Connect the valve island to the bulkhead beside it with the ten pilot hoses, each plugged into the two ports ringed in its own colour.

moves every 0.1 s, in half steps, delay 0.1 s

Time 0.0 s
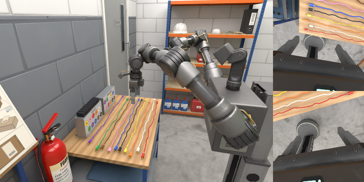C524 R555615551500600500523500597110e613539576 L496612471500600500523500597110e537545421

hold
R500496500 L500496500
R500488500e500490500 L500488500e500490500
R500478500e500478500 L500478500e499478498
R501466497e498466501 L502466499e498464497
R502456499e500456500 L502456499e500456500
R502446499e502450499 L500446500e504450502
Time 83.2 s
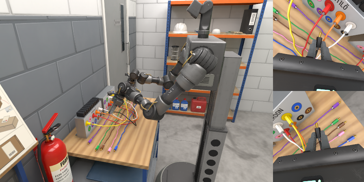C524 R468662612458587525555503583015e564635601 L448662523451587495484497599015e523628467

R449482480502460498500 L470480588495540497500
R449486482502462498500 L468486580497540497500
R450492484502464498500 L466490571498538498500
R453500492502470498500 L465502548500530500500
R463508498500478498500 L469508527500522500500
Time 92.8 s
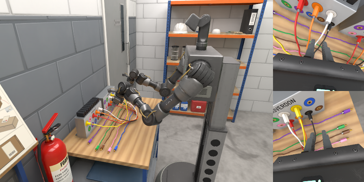C524 R467663610454587517539502592022e561651598 L449663530450586505504496600022e522644470

R529508520495538507500 L513508434510462508500
R531508520495540507500 L512508432508462509500
R531506520497538507500 L512508432508462507500
R531508520497538507505 L512508432509462506505
R531508520497538507500 L513508434509462506500
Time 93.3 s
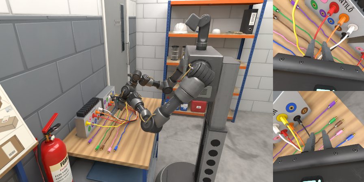C524 R475665615457585530566508574022e567650612 L452665513444583495473488595022e519644453

R533508520495540507500 L513508434510462508500
R533508520495540507500 L513508434508462509500
R530508518497538507500 L513508434509460506500
R530508518497536507500 L514508432509460506500
R530510516497536507500 L515508434509462506500
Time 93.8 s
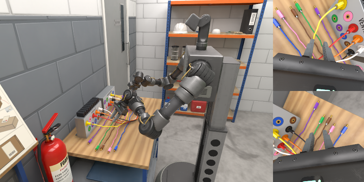C524 R482667620463584541586514549027e569645625 L455667497442580483445478580027e516640438

R530510516495534507500 L515510434508462507500
R528510517497534505500 L515512434509462506500
R528512515497534505500 L515514436509462506500
R528516517497534505500 L515516437509464506500
R530520516495536507500 L514520442509468504500
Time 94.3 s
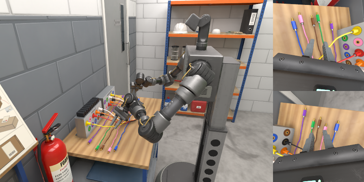C524 R489670624472583548596520521027e570641632 L459670481445579471424468557027e516636427

R532524518493538508500 L513524446509470502500
R534532517493538508500 L515530446511468502500
R534538515493536508500 L515534444511466502500
R527536513495532505500 L514534448511470502500
R521528510495524505500 L510526459508476500500
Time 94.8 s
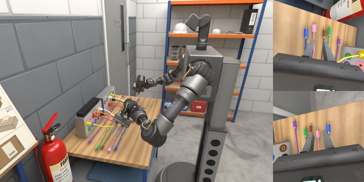C524 R497676628482584551596526491027e573640635 L462676467452580464413462531027e520636419

R511516506498514502500 L507516476
hold
hold
hold
R502508502499500494500 L502508498498500492500
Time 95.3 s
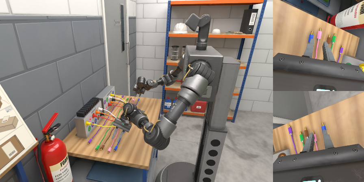C524 R500680629487585552594528479027e574641634 L463680462456581462410461520027e523638417

R505518503495498487500 L503520495497498484500
R505532505493498479500 L503532493495498475500
R505538505493498477500 L503538493491500469500
R505538505495498478500 L505540493492500471500
R505536503496498482500 L505536493495500477500
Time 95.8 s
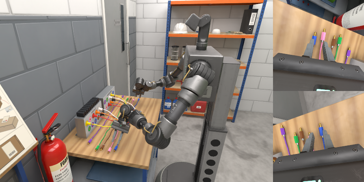C524 R501686630496587549597516479027e573644629 L464685460469586459405476521027e525642423

R504534501498500488500 L503534495497500486500
R502530502499500494500 L503530497498500492500
R502518500 L502520500
hold
R500502500
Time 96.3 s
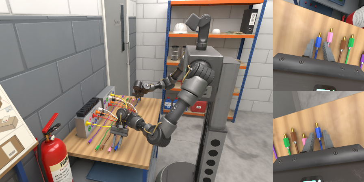C524 R501693631504588547598506479027e572647624 L465693459480587456403488521027e527646429

hold
R500500500500500500473 L500498500500500502473
hold
hold
L500500500
